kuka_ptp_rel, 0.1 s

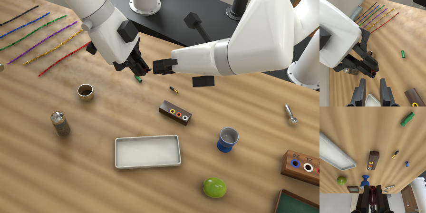R joints 48 5 -31 117 43 62 75, 495 -66 168, -10 56 -82, -98 -18 0, 11. L joints 58 -5 -32 131 73 42 -156, 482 7 197, 14 -81 -57, -73 31 -61, 22. Camera 904 228 759, -48 -26 -84, -52 85 3

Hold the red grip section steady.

R: GRIP(0.5)
L: PTP_REL {A1 0.10, A2 0.38, A3 0.07, A4 -0.05, A5 0.54, A6 -0.08, A7 -0.39}
